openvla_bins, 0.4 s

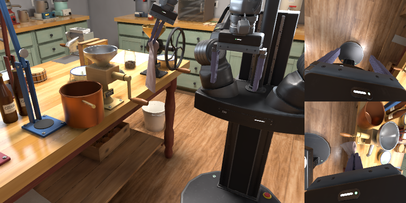R 2 -268 1104, -38 82 43, -91 -40 -5, 3. L 240 -57 742, 0 90 45, -86 -22 45, 110. Camera 1427, 0 -89 -45

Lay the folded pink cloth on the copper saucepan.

111 155 60 123 92 115 0 128 128 128 128 128 128 255
